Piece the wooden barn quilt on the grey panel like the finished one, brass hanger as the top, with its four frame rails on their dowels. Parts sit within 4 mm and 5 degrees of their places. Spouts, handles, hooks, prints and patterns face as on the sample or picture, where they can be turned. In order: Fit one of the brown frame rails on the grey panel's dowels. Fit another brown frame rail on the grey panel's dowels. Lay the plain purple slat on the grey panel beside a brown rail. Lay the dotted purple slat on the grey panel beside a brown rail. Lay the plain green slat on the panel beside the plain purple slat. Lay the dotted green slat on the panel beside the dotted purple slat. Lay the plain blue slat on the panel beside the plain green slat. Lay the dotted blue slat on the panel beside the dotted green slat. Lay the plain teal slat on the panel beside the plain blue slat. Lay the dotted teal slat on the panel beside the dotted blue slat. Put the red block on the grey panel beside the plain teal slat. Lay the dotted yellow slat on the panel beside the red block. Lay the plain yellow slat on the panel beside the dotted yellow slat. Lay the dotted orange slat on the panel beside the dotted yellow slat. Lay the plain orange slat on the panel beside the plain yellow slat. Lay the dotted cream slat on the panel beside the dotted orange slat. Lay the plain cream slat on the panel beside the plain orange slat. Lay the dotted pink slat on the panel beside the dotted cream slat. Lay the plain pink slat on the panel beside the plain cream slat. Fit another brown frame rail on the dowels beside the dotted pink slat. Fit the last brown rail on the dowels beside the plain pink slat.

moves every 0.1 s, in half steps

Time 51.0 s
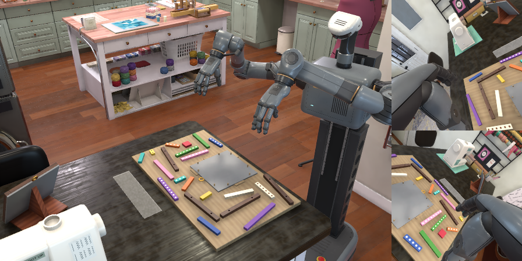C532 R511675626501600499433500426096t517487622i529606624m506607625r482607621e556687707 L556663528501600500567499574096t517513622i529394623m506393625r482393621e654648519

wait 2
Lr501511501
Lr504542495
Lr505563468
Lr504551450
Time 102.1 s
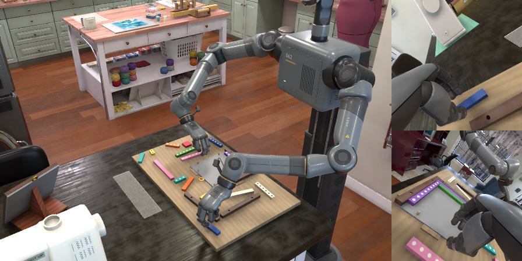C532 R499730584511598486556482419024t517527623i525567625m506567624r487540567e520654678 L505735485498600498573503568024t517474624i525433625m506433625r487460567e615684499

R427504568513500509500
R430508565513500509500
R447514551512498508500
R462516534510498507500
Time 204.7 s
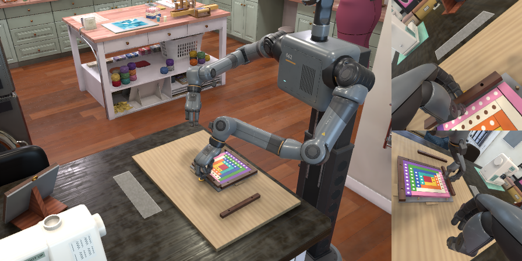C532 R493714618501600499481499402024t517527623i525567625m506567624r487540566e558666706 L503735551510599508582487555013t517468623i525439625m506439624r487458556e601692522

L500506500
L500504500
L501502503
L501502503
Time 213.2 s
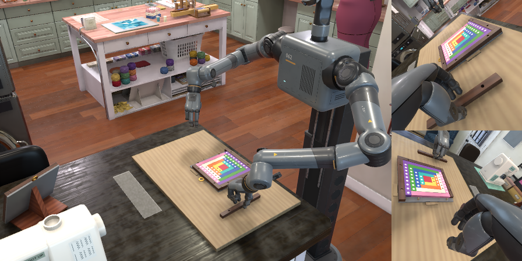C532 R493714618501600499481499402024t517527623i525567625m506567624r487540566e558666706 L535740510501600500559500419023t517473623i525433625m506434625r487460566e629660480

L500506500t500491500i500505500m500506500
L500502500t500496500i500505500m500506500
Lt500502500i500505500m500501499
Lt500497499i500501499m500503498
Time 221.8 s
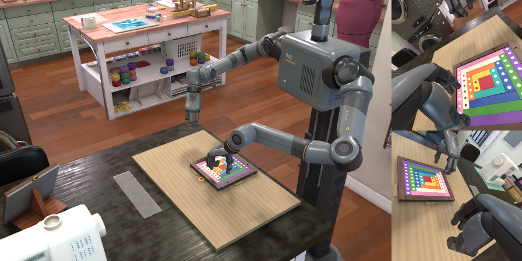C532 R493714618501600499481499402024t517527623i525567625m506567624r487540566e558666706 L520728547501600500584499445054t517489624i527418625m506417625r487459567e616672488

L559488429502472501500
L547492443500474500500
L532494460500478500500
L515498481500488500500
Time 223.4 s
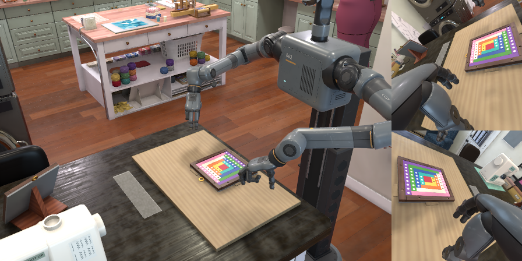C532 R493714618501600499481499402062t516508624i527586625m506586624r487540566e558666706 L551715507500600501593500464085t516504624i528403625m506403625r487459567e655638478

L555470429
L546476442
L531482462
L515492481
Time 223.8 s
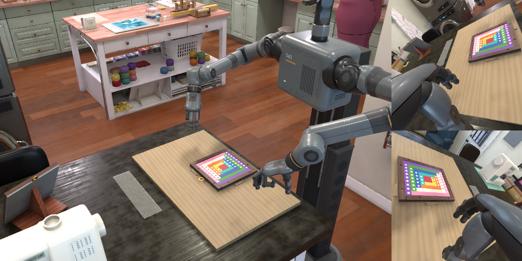C532 R493714618501600499481499402062t516508624i527586625m506586624r487540566e558666706 L561710495500600501593500464085t516504624i528403625m506403625r487459567e661620481

L504498493
hold
hold
hold
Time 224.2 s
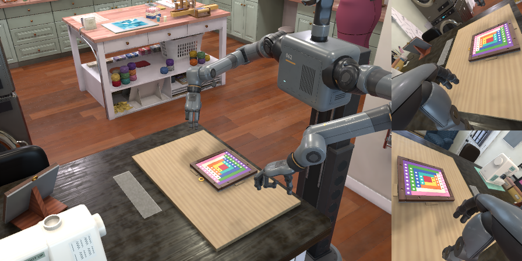C532 R493714618501600499481499402062t516508624i527586625m506586624r487540566e558666706 L561709494501600501593500464085t516504624i528403625m506403625r487459567e661619481

hold
hold
hold
hold
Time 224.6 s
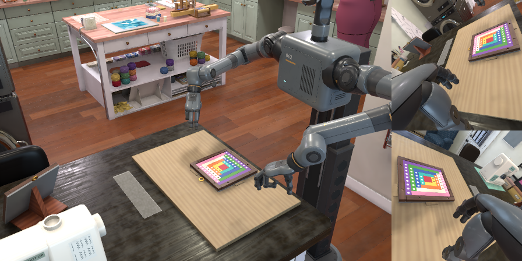C532 R493714618501600499481499402062t516508624i527586625m506586624r487540566e558666706 L561709494501600501593500464085t516504624i528403625m506403625r487459567e661619481

hold
hold
hold
hold
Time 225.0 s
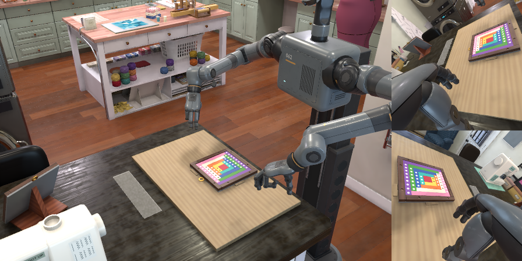C532 R493714618501600499481499402062t516508624i527586625m506586624r487540566e558666706 L561709494501600501593500464085t516504624i528403625m506403625r487459567e661619481

done
